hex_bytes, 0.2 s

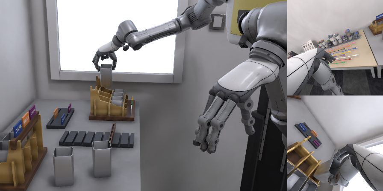R -176 339 1448, -1 93 37, -100 0 -1, 52, tips 13 17 134, 26 84 135, 8 85 135, -11 47 60. L 163 237 506, 0 100 0, 85 0 53, 104, tips 9 10 133, 25 -112 135, 6 -113 135, -11 -113 131. Base. Camera 560, 1 31 95, 100 -4 0

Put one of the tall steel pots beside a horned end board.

8097FF814800800800A48800800800800800800800800800800800800800800800800800800000800800800800800800800800800800800800800800800
